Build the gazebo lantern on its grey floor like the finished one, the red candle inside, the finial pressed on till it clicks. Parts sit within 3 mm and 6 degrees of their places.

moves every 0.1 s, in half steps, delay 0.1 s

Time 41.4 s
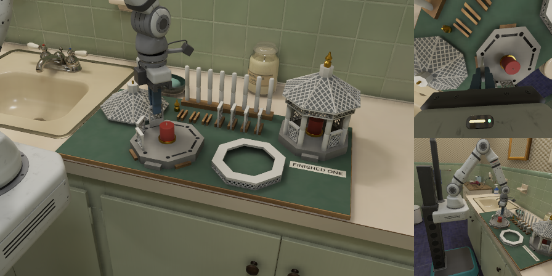C534 R470633476499600499548499412008e440495439

R500518500
R500516500
R500512500
hold
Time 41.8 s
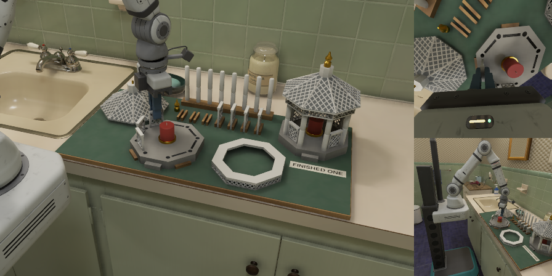C534 R470637476499600499548499412008e442497440

hold
R500504500500500500516
hold
hold
hold
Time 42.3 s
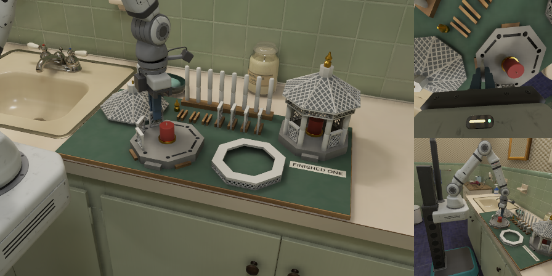C534 R470637476500600499548499412013e442497441

hold
hold
R500488500
R500468500
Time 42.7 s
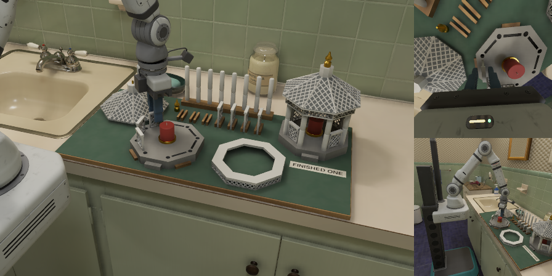C534 R470637476499600499548499412024e442497440

R510456502500496500500
R526456506500486500500
R552464516500472500500
R578472526500458500500
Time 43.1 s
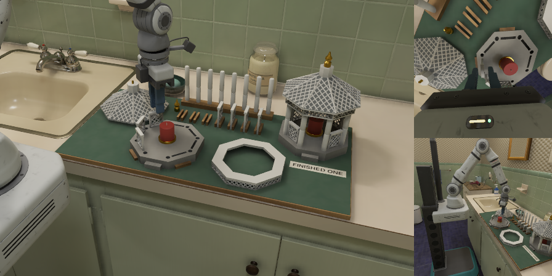C534 R473629477500600499554500416024e440494436

R594480528500448500500
R602488531500444500500
R602496531500444500500
R602504531501444498500
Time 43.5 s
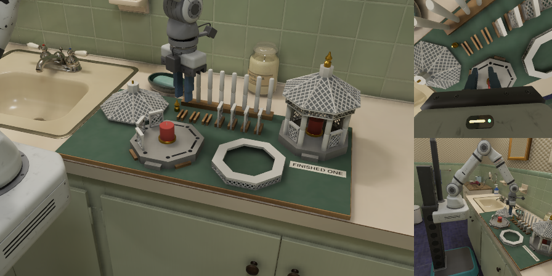C534 R493625484499600499581500441024e450500438

R591514526501450498500
R571522521500460500500
R544524515500474500500
R519520507
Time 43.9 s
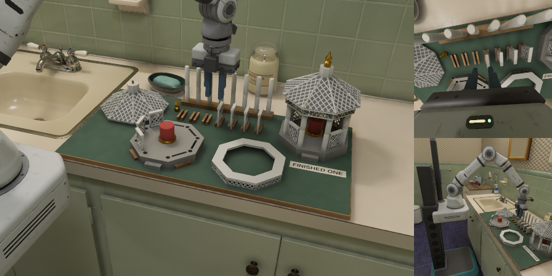C534 R510628489499600499595501470024e459510442

R504512501
hold
hold
hold
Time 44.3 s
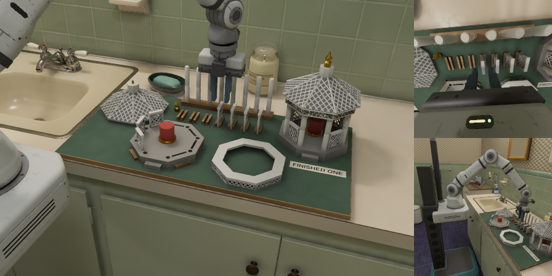C534 R511631489499600499596500473024e460511442

hold
hold
R500514500
R502530501
R502538501500502500500
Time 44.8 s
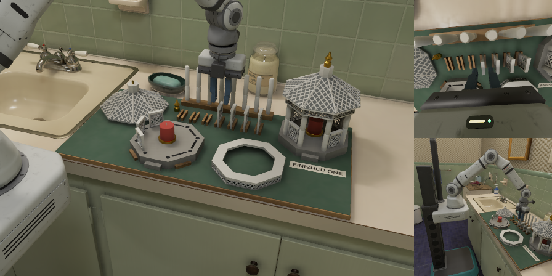C534 R511634489499600499596500472024e461512443

R502532501500502500483
R498520499
hold
hold
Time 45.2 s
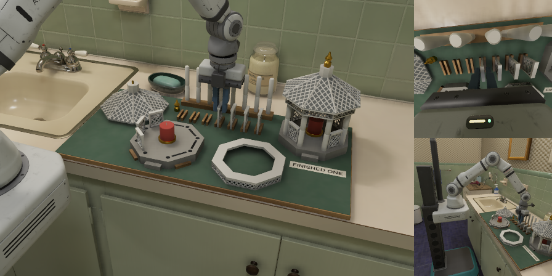C534 R511638489499600499596500472008e462515445

R500500500
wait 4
R500484500
R498468499501502498500
R489456496501516498500
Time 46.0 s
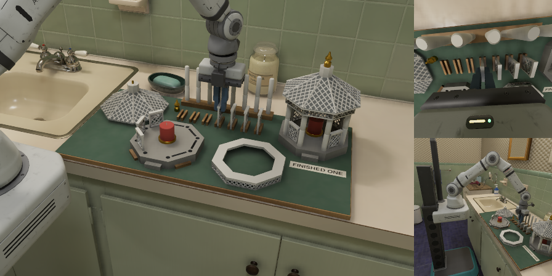C534 R511636490499600499596500472008e462514444

R478456490500532500500
R467464485500554500500
R456476481500572500500
R450484479500582500500
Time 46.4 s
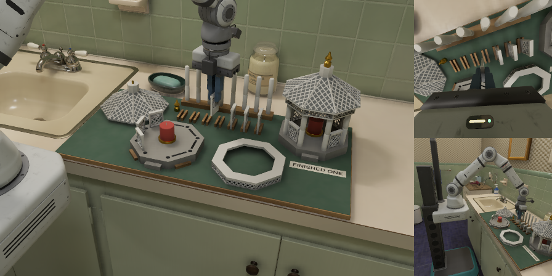C534 R505628487500600499580499440008e455505440

R450490479499582502500
R450494481499582502500
R450498481500582500500
R450500479500582500500
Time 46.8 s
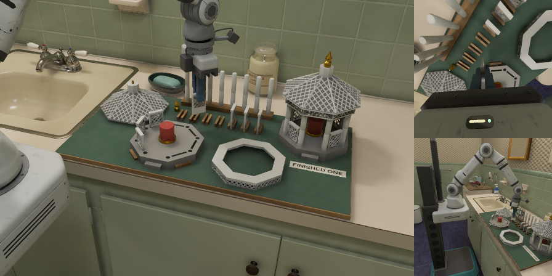C534 R494627483500600499532499405008e449500438

R450502479500582500500
R454510480500576500500
R459516484500566500500
R475518488499542502500
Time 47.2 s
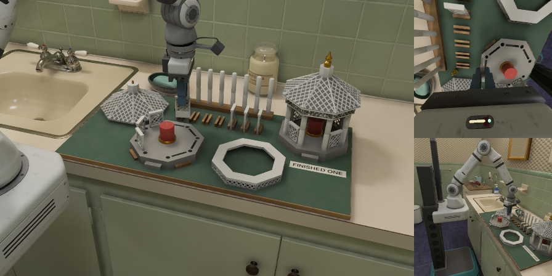C534 R486628479500600499485499401008e446497436

R491514496
hold
R500502500500500500500
hold
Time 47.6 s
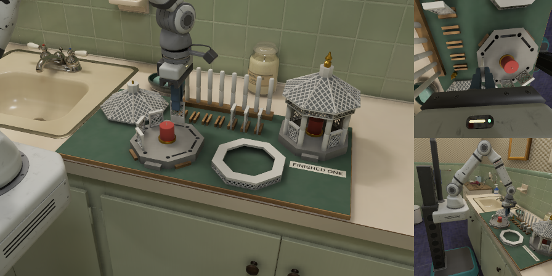C534 R483630478499600499472499404008e446497437

hold
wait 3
R497506501
R497512501
R497514501
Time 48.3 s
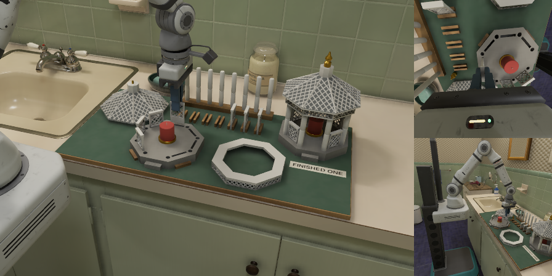C534 R483632478499600499472499404008e446498438

R498512499
R498514499
R500518500
R502520501
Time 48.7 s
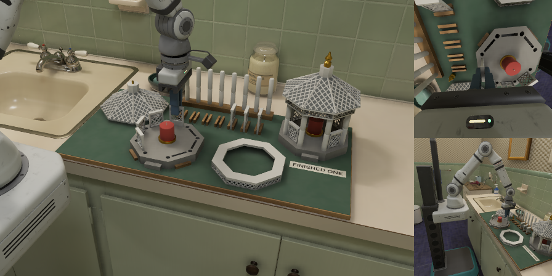C534 R483634478499600499472499404008e447499439

R500518500
R500510500
hold
hold
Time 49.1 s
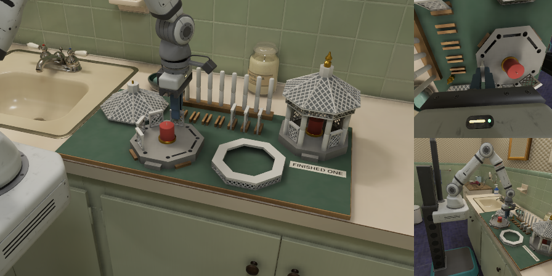C534 R483637478499600499472499404008e448501440

R498504499500500500516
hold
hold
hold
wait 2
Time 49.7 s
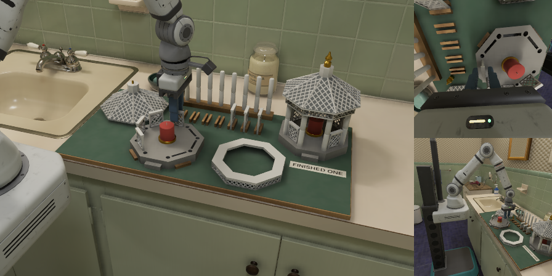C534 R483637478500600499472499404024e448501440

R500488500
R500468500
R508448501500492500500
R522440504500474500500
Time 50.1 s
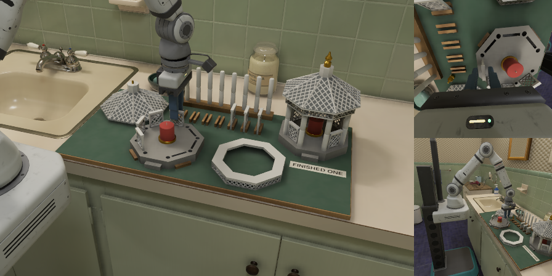C534 R483633478500600499472499404024e446498438

R539448509500454500500
R553464512500436500500
R561480515500424500500
R564492516500420500500
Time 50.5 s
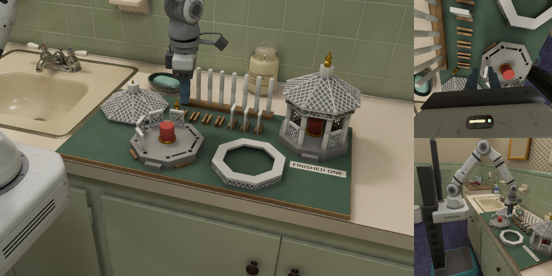C534 R492624480500600499508499400024e448497435

R567500515500418500500
R567504515500418500500
R565510514500418500500
R564514516501420498500
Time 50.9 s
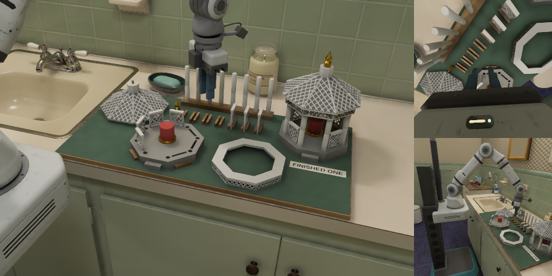C534 R504624483499600499556500417024e453502437

R563520516501422498500
R559524514500426500500
R545526511500442500500
R524522505501470498500
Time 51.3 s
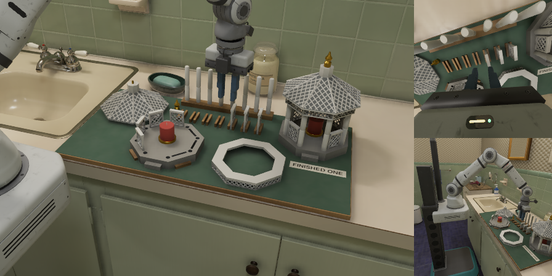C534 R518628487499600499594500465024e463512441

R506514500501490498500
hold
hold
hold
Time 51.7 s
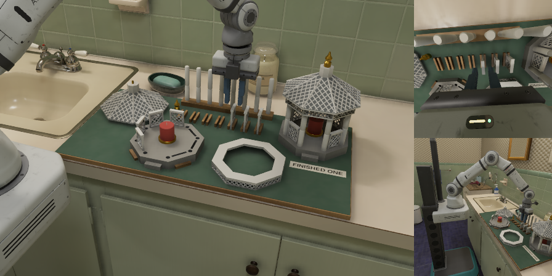C534 R520631487500600499596500473024e464514441

hold
hold
R500516500500502500500
R500530500
R500536500500502500500
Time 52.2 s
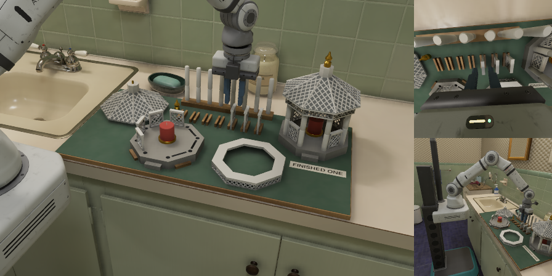C534 R520633487500600499596500472024e465515442

R502530501500502500483
R500518500
R500508500
hold
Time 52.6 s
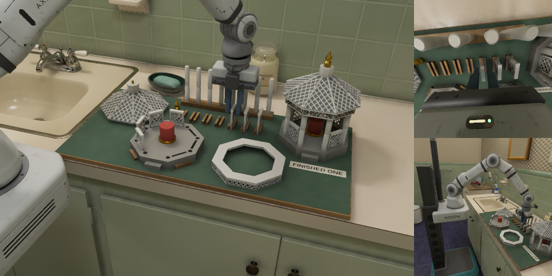C534 R520638487500600499596500471009e466517443

hold
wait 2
R501484498
R499468497
R493454491502504501500
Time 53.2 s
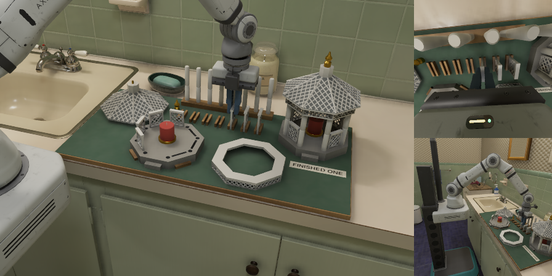C534 R520636487500600499596500471008e465516442

R482450480502510501500
R465454457500524500500
R446462434500536500500
R434474421500544500500
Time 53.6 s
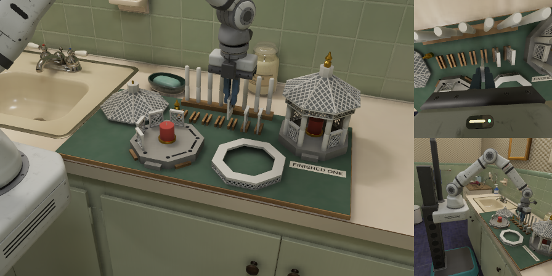C534 R515627481500600500592500460008e459505435

R429484417499548502500
R430494415499548502500
R430500415499548502500
R428506414498546499500
